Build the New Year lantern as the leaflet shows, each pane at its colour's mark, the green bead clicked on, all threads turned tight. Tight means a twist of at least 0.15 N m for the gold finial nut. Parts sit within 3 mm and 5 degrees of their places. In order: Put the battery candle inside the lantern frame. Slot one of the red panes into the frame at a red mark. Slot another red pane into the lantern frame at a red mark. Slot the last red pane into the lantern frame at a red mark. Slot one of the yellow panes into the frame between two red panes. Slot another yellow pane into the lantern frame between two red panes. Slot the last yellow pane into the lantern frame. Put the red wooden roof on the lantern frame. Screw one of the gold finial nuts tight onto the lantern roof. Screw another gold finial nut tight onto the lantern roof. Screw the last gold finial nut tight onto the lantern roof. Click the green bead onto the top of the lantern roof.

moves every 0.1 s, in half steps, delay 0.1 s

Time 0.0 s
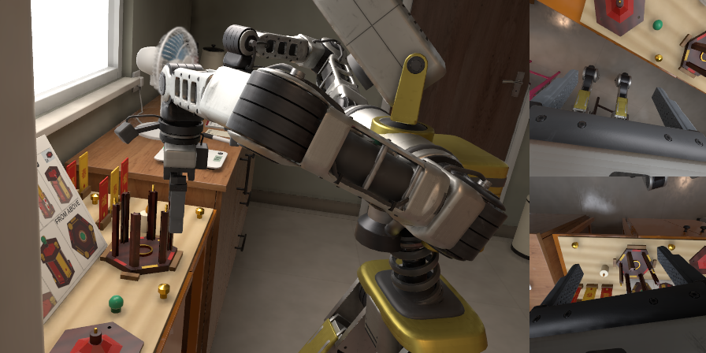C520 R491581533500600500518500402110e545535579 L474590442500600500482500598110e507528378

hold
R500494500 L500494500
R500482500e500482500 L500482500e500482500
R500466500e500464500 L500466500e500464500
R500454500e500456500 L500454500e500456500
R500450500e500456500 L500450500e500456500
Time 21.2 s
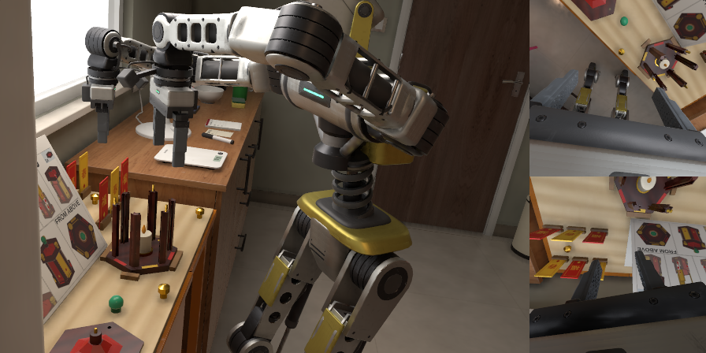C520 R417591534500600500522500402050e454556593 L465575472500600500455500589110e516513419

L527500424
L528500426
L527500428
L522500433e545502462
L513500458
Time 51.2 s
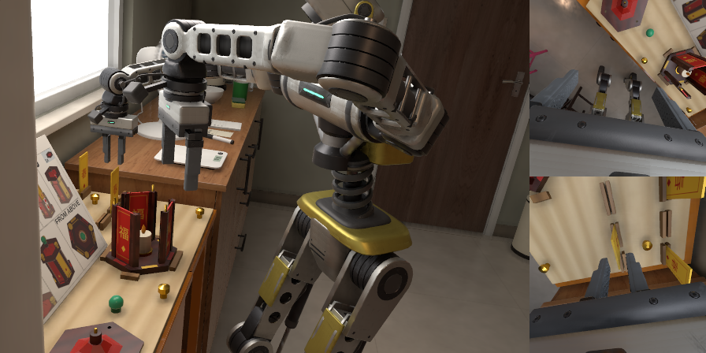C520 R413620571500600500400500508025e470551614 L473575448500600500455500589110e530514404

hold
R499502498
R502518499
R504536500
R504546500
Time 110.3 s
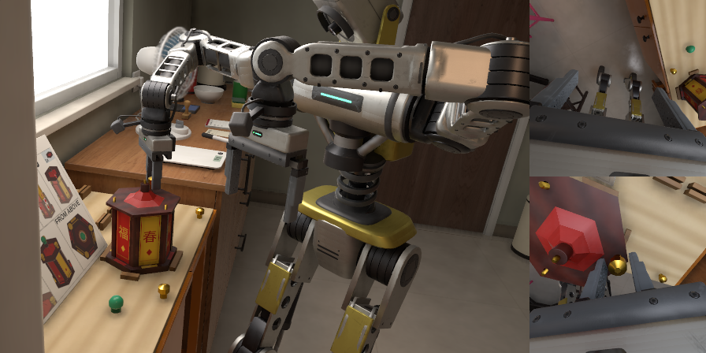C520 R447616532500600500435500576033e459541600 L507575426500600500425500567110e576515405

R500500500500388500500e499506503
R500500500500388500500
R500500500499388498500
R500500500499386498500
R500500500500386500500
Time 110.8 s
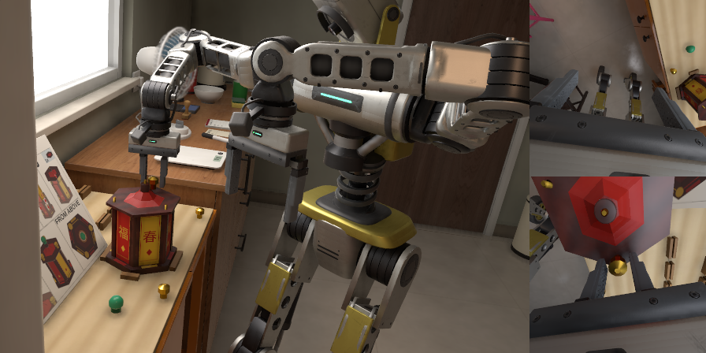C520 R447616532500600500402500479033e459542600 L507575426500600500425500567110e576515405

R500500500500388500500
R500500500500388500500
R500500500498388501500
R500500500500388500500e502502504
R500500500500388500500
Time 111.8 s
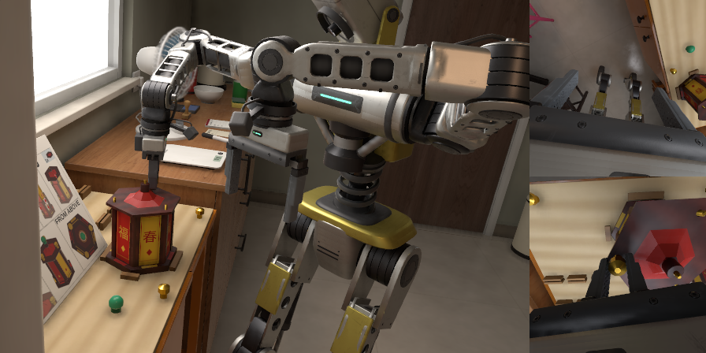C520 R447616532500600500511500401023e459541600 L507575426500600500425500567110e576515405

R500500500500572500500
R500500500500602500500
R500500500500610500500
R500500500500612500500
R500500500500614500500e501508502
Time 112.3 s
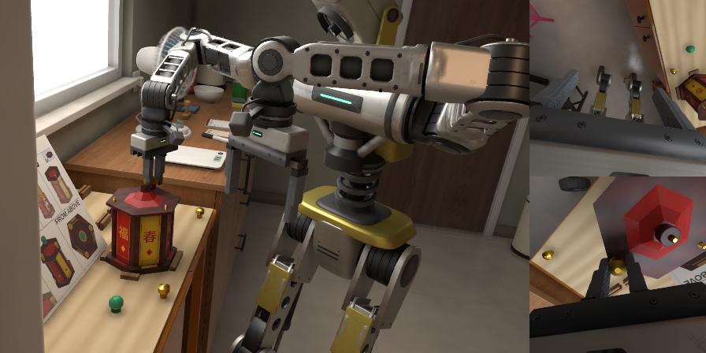C520 R447616532500600500430500429023e459541600 L507575426500600500425500567110e576515405

R500500500500614500500
R500500500500612500500
R500500500500612500500
R500502500500612500500
R500502500500612500500
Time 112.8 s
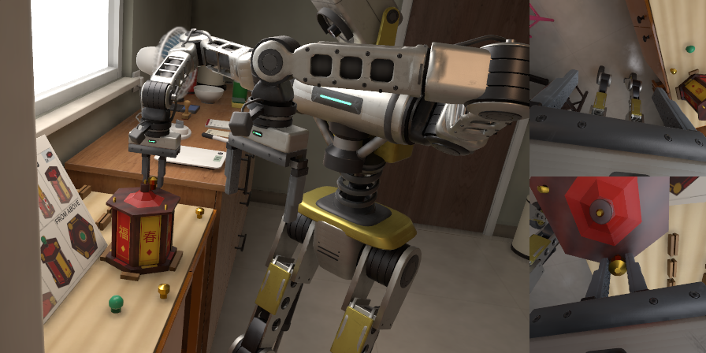C520 R447616532500600500404500528023e459542600 L507575426500600500425500567110e576515406

R500502500502612499500
R500502500502614499500
R500502500500614500500
R500502500500612500500e501506502 Le499500498
R500502500500612500500
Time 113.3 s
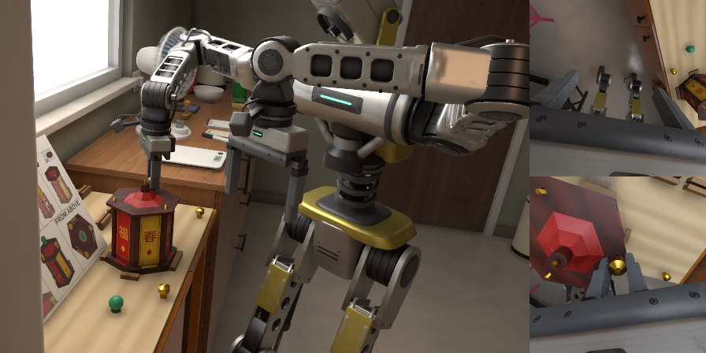C520 R447616532500600500479500598023e459542600 L507575426500600500425500567110e576515405

R500502500500612500500
R500502500500612500500
R500502500500612500500
R500502500500614500500
R500502500500614500500
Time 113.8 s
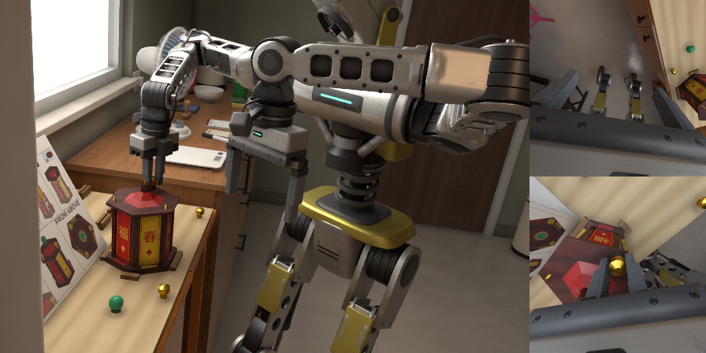C520 R447616532500600500575500566023e460542601 L507575426500600500425500567110e576515405

R500502500502614499500
R500502500500588500500
R499502498500544500500e501508502 Le500498500
hold
hold
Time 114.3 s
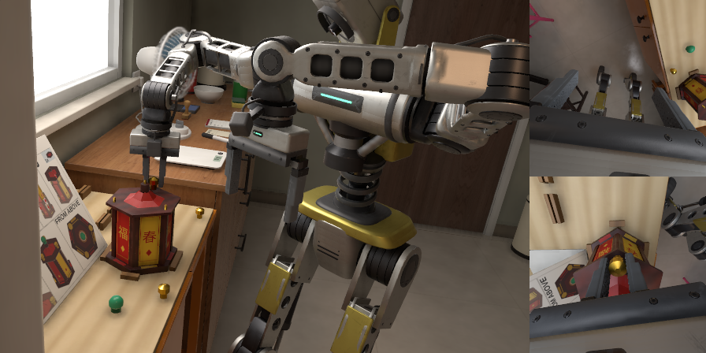C520 R447616532500600500599500511023e459543601 L507575426500600500425500567110e576515405

hold
hold
hold
hold
hold
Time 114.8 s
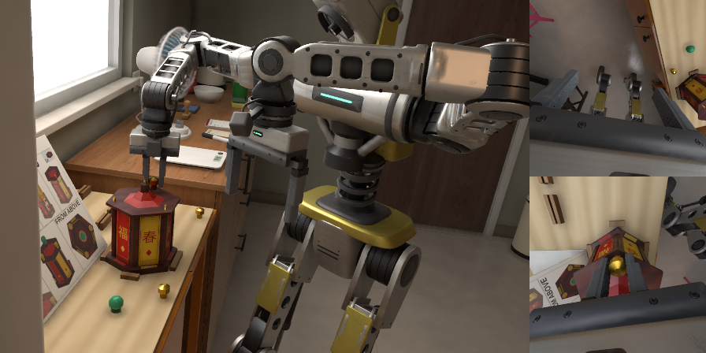C520 R447616532500600500599500511023e460543601 L507575426500600500425500567110e576515405

R497502499500502500515
hold
R500500500
hold
hold
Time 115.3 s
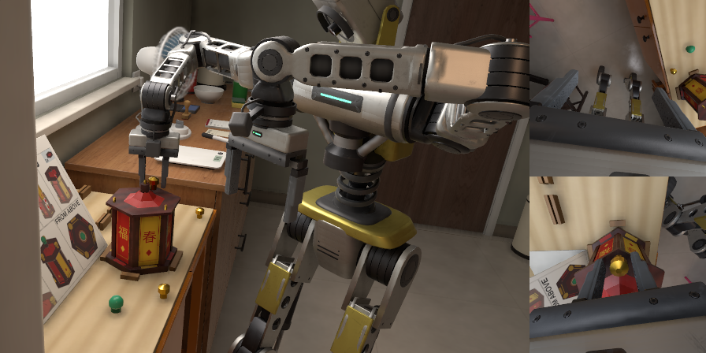C520 R447616532500600500600500510038e459543600 L507575426500600500425500567110e576515405

hold
R500458500500494500500
R500416496500482500500
R508410477500456500500
R516428455500428500500
R521464431500414500500
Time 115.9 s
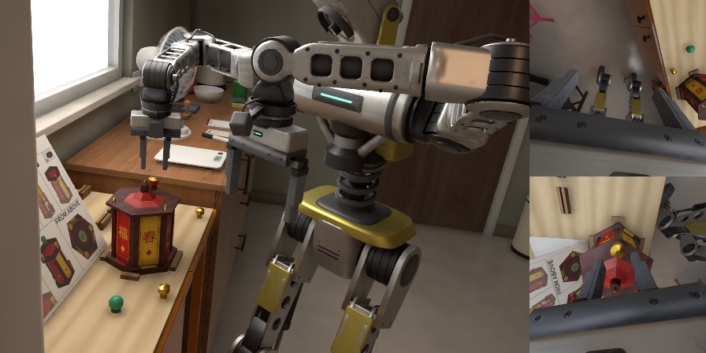C520 R448601528500600500594500533038e457543599 L507575426500600500425500567110e576515405

R528500415500414500500
R531524412500414500500
R531536412500414500500e442516407
R528544415500416500500
R527548418500416500500
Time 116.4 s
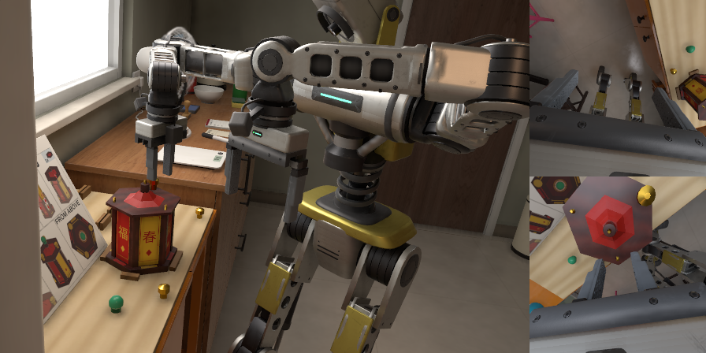C520 R456604505500600500539500592038e441547573 L507575426500600500425500567110e576515405

R526554422499416498500
R526558427497414499500
R524566432498414501500
R520572438498416501500e497530425
R516580450497416499500e503528438
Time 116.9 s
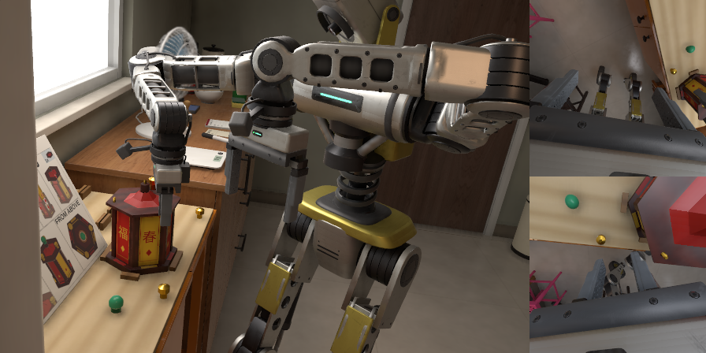C520 R463620485500600501459499591038e437556549 L507575426500600500425500567110e576515405

R511586465500420500500
R506578482500444500500
R502562495498474501500
R500534500498492501500
R498510501
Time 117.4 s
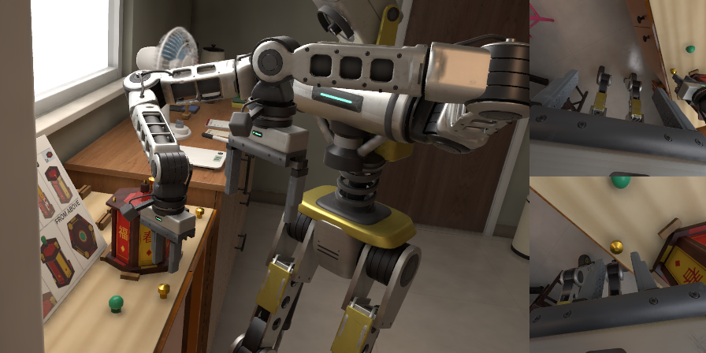C520 R465640478500600501420499560038e439564541 L507575426500600500425500567110e576515405

hold
R500500500
R500502500
R499518498
R499536498
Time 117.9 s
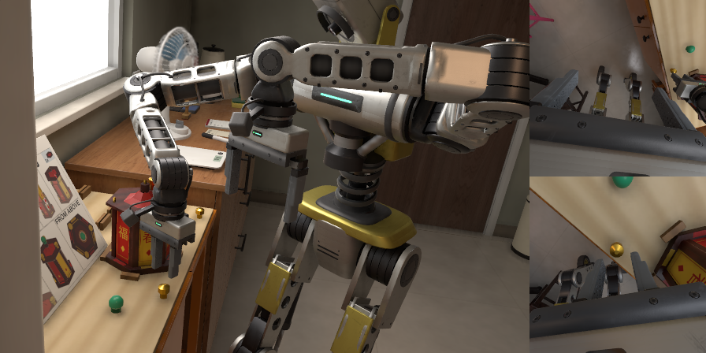C520 R465642478500600500420500560038e439564541 L507575426500600500425500567110e576515405

R499546498
R500548500
R500538500
R500526500
hold
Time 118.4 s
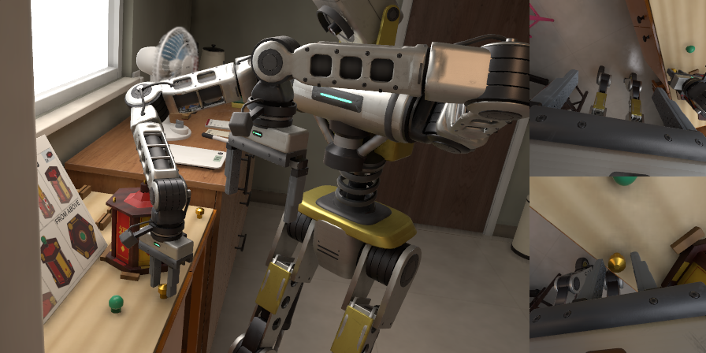C520 R465653478500600500420500560038e441570539 L507575426500600500425500567110e576515405

R500504500
hold
R500500500500500500462
hold
hold
hold
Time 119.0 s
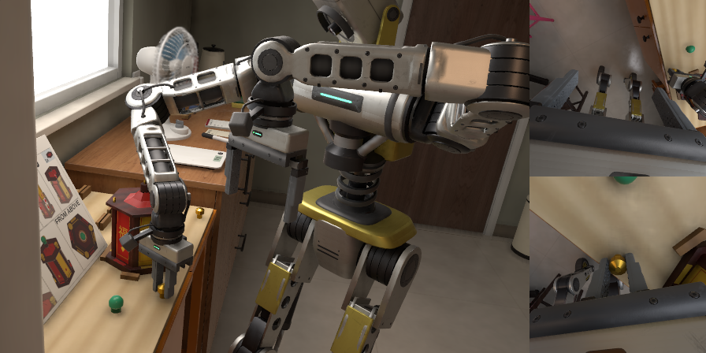C520 R465654478500600500420500560023e441570539 L507575426500600500425500567110e576515405

hold
hold
R498466501500472500500
R496430502500442500500
R492418508500420500500e483444516
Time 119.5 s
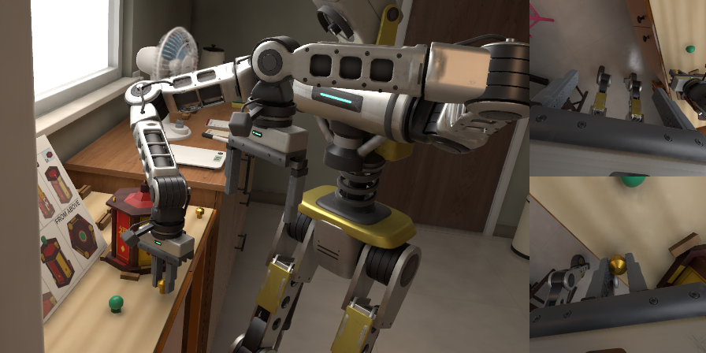C520 R465646478499600500409500541023e439566541 L507575426500600500425500567110e576515405

R486422514500408500500e485444521
R478424520502402499500e487446531
R472426522502400499500e491452536
R469430526502398499500e494456544
R465434530499398498500e499460550
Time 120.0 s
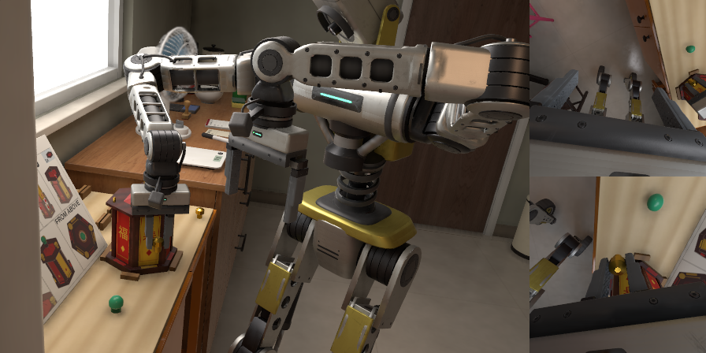C520 R458625483499600500412500452023e436551550 L507575426500600500425500567110e576515405

R462436533499400498500
R461438536500400500500
R457442537501398502500
R456444540500398500500
R452448541502398499500
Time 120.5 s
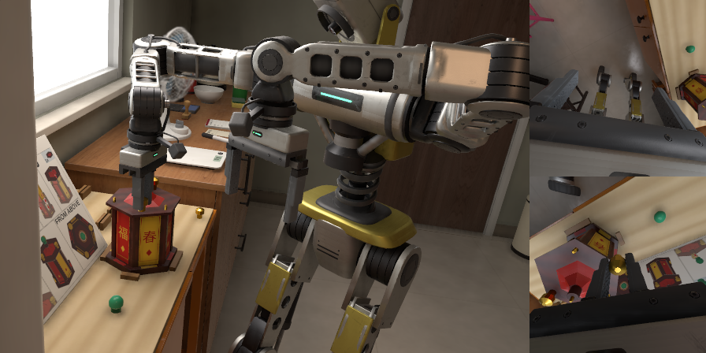C520 R447608494500600499489499401023e438544565 L507575426500600500425500567110e576515405

R450450542503398501500
R447456546500398500500
R446470546500398500500
R452504541500398500500
R464536532500406500500
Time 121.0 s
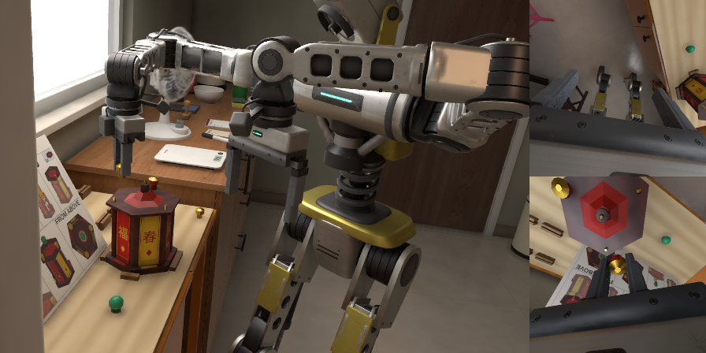C520 R433600506501600500576499435023e443543577 L507575426500600500425500567110e576515405

R479550517501436502500
R493546505501468502500
R500526500500488500500
R500508500500496500500
hold
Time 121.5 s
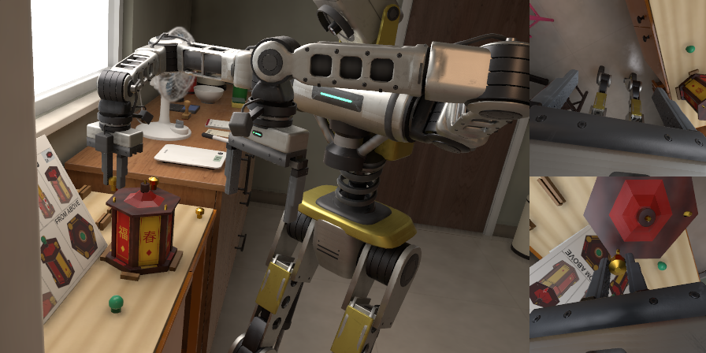C520 R430609508500600500592500462023e443545578 L507575426500600500425500567110e576515405

hold
R502510499e497494499
R500518500
R500520500
R500520500
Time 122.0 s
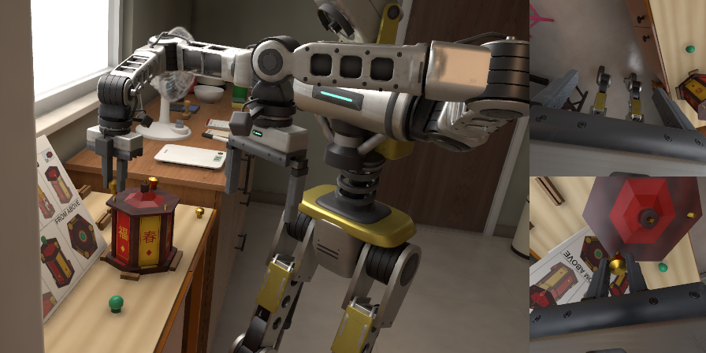C520 R431612508500600500592500462023e443544578 L507575426500600500425500567110e576515405

R500520500
R500518500
hold
hold
hold
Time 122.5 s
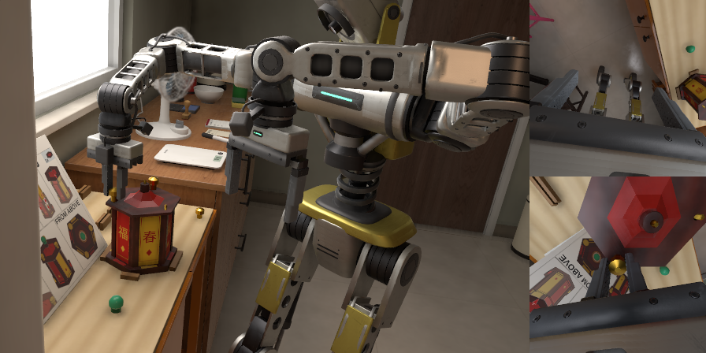C520 R431615508500600500592500462023e443545578 L507575426500600500425500567110e576515405

hold
hold
R497502499500550500500
R497502499500600500500
R498502501500616500500
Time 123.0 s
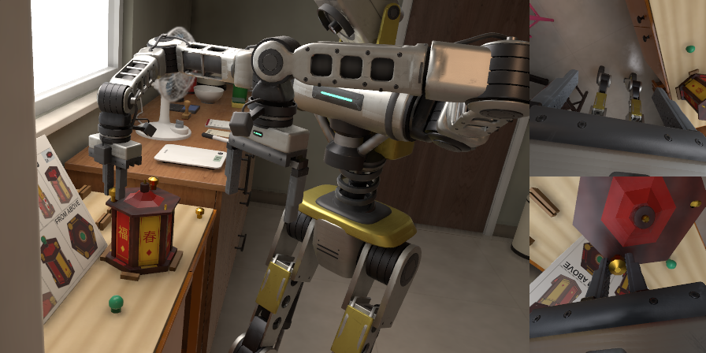C520 R431615508500600500573500431023e443545578 L507575426500600500425500567110e576515405

R500502500501618502500
R499502498501618502500
R497502499500618500500e497496497
R498502501500618500500
R498502501500618500500
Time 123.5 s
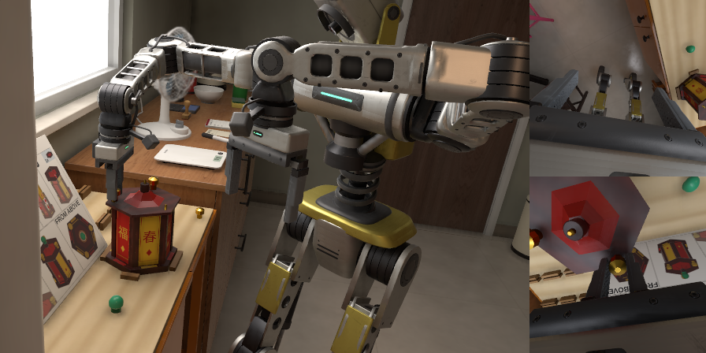C520 R431615508500600500471500404023e443545578 L507575426500600500425500567110e576515405

R498502501500618500500
R498502501502618499500
R498502501502618499500
R498502501500618500500
R498502501500618500500e497496499
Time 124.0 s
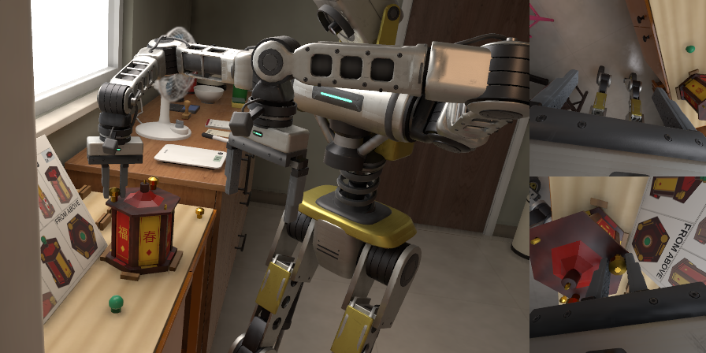C520 R431615508500600500401500484023e443546578 L507575426500600500425500567110e576515405

R498502501500616500500
R498502501500616500500
R500502500500618500500
R500502500500618500500
R500502500500616500500
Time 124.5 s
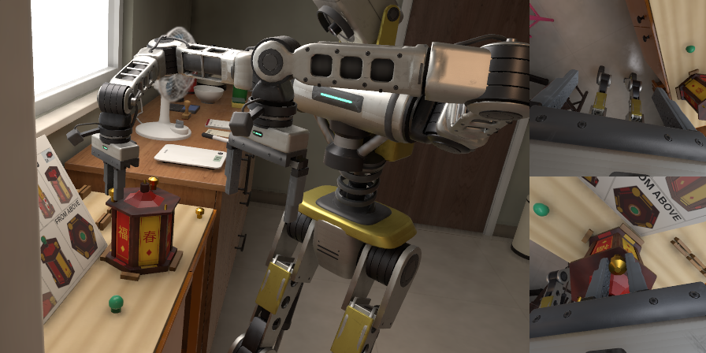C520 R431615508500600500442500582023e443546578 L507575426500600500425500567110e576515405

R498502501500616500500e497494499
R498502501500618500500
R498502501500618500500
R500502500500616500500
R500502500500616500500
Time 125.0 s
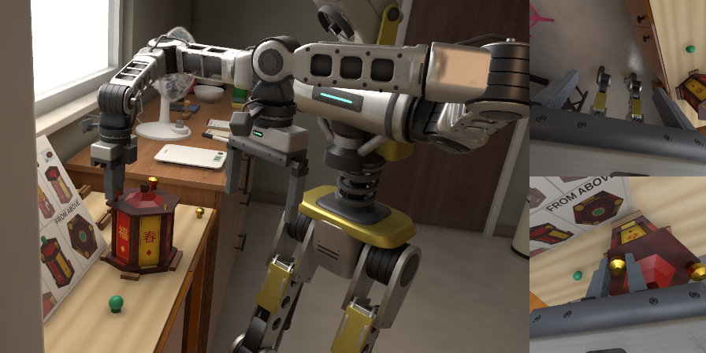C520 R431615508500600500548500588023e443546578 L507575426500600500425500567110e576515405

R500502500500618500500
R500502500500618500500
R498502501500608500500
R497502499500568500500
hold
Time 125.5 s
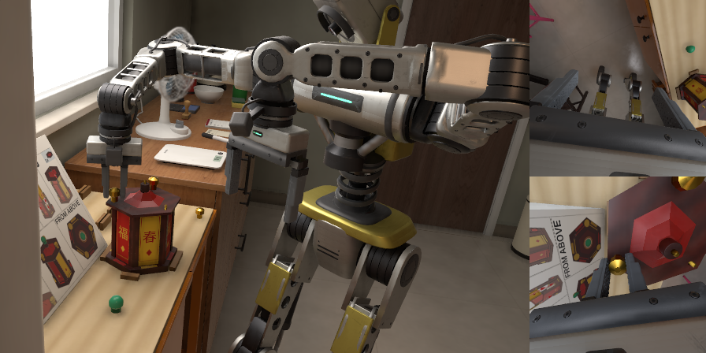C520 R431615508500600500599500512023e443547578 L507575426500600500425500567110e576515405

hold
hold
hold
R500502500500500500510
hold
hold
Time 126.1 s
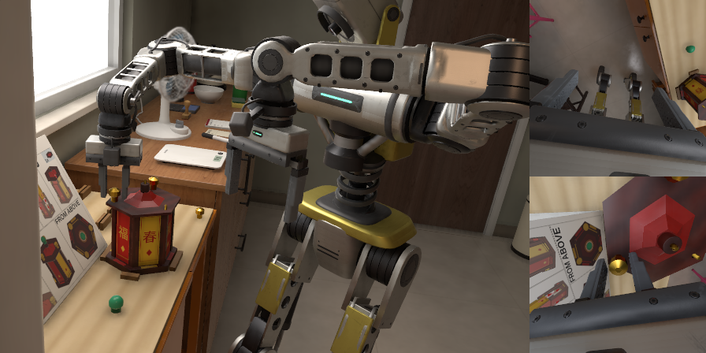C520 R430615508500600500600500509033e443547578 L507575426500600500425500567110e576515405

hold
R499500498500474500500e497492499
R499500498500428500500
R500498500500398500500
R501500502500388500500
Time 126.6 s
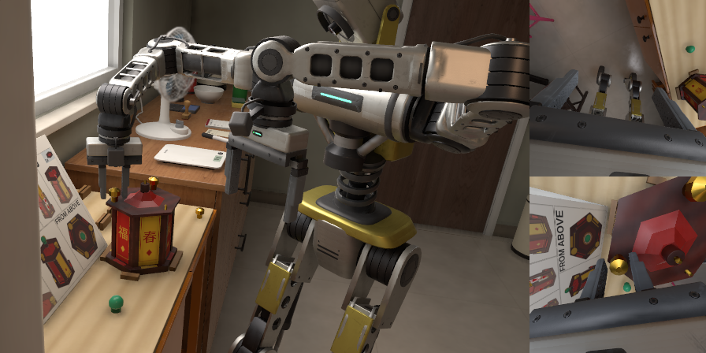C520 R430615508500600500585499553033e443546577 L507575426500600500425500567110e576515405

R500500500498388501500
R500500500498388501500
R500500500500388500500
R500500500500388500500e497494499
R500500500500386500500
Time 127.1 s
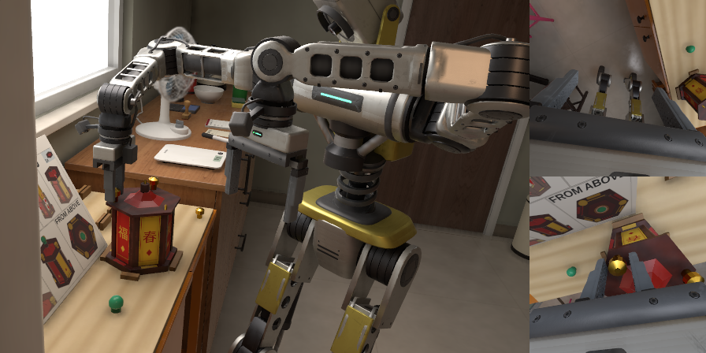C520 R430615508500600500494500600033e443546578 L507575426500600500425500567110e576515405

R500500500500386500500
R500500500500388500500
R500500500500388500500
R500500500500388500500
R500500500500388500500
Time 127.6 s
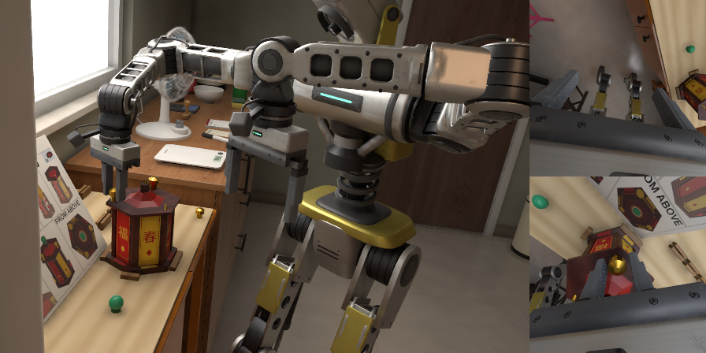C520 R430615508500600500409500542033e443546578 L507575426500600500425500567110e576515405

R500500500500388500500e498494501
R500500500500388500500
R499500498499388498500
R500500500499388498500
R500500500500386500500
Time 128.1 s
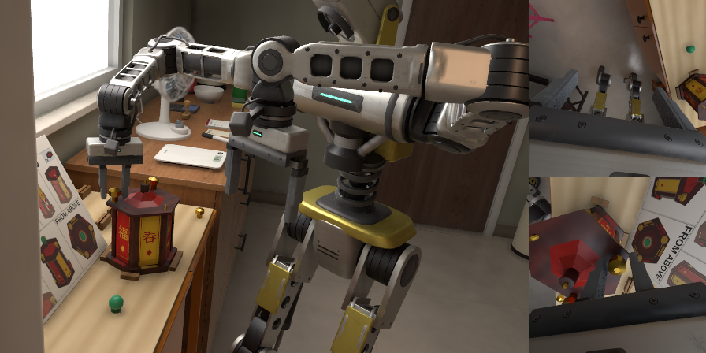C520 R430615508500600500419500441033e443546578 L507575426500600500425500567110e576515405

R500500500500386500500
R500500500500388500500
R500500500500388500500e498494501
R500500500500414500467
R500500500500458500500
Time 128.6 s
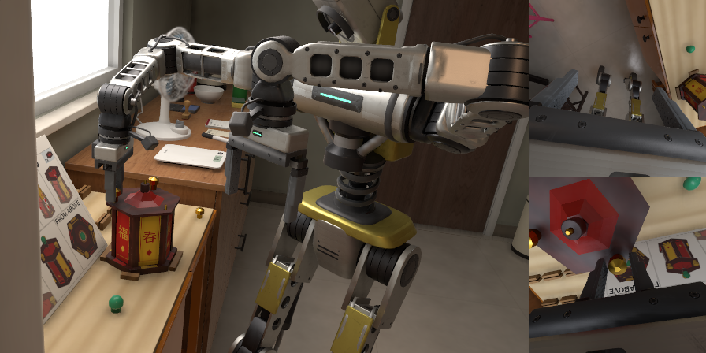C520 R430615508500600500506500400031e443545577 L507575426500600500425500567110e576515405

hold
hold
R500500500500526500500
R500500500500572500500
R500500500500602500500
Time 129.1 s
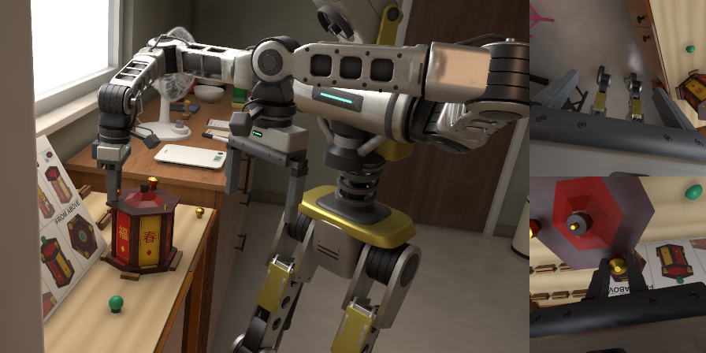C520 R430615508500600500485500401023e443546578 L507575426500600500425500567110e576515405

R500500500500612500500
R500502500500614500500
R500502500500612500500e498496501
R499502498500612500500
R499502498500612500500
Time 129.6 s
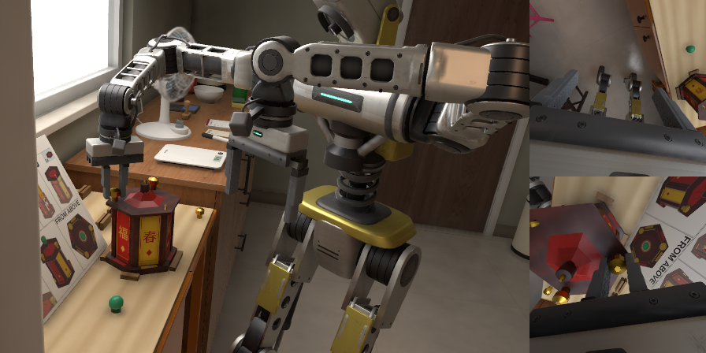C520 R431615508500600500406500465023e443546578 L507575426500600500425500567110e576515405

R499502498500612500500
R499502498500612500500
R499502498500614500500
R497502499500614500500e499496503
R497502499500612500500
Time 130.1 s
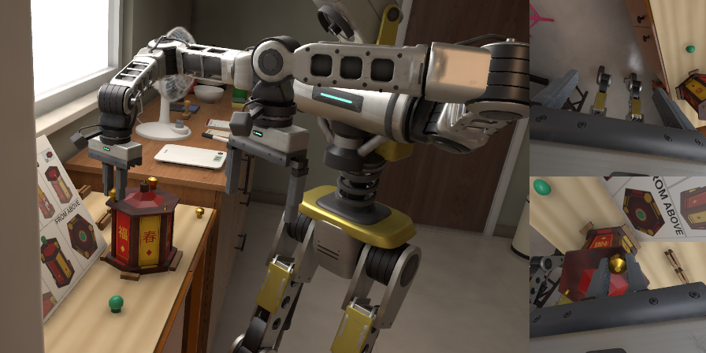C520 R431615508500600500425500566023e443546578 L507575426500600500425500567110e576515405

R497502499500612500500
R498502501501612502500
R498502501501612502500
R498502501500614500500
R497502499500614500500e497494499
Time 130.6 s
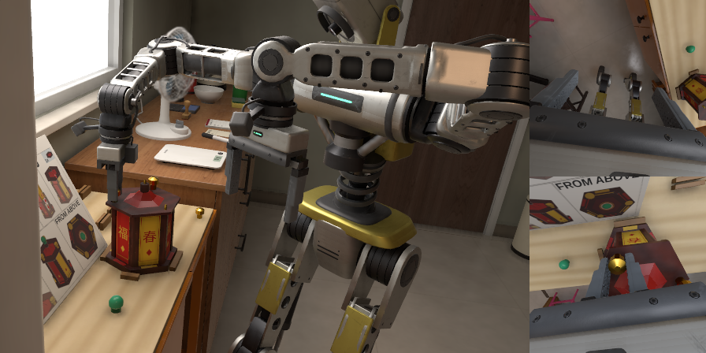C520 R431615508500600500521500598023e443547578 L507575426500600500425500567110e576515405

R498502501502612499500
R498502501500612500500
R498502501500614500500
R498502501502614499500
R498502501502586499500
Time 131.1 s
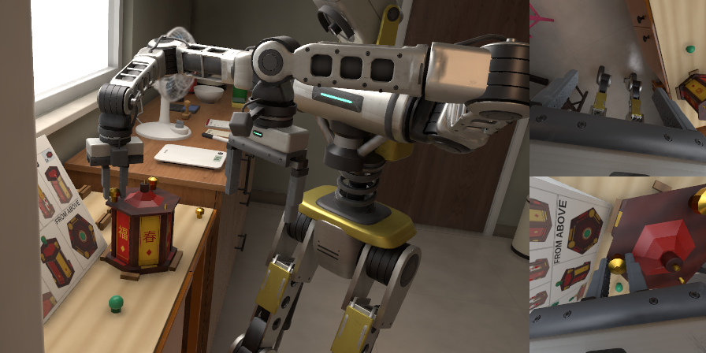C520 R431615508500600500596500528023e443546578 L507575426500600500425500567110e576515405

R499502503500540500500
hold
R499502503500502500500
hold
hold
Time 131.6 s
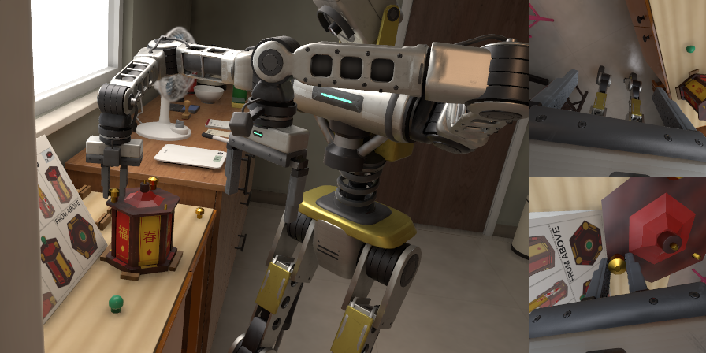C520 R431615508500600500600500510023e443546578 L507575426500600500425500567110e576515405

R498502501502498499510
hold
hold
hold
R502500499498474501500
